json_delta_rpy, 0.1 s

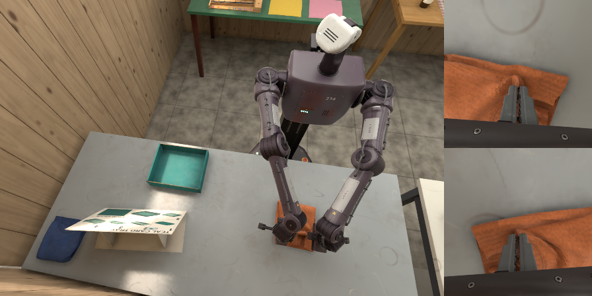R 600 -52 36, -21 14 -97, -98 -3 21, 4. L 599 79 37, -20 -14 -97, 98 0 -21, 3. Base. Camera 840 -258 1231, -46 -11 -88, -18 98 -3

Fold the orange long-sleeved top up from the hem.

{"right": {"position": {"x": -0.5, "y": -0.2, "z": 0.0}, "grip": 0.05}, "left": {"position": {"x": -0.3, "y": 0.9, "z": -0.1}, "grip": 0.04}}
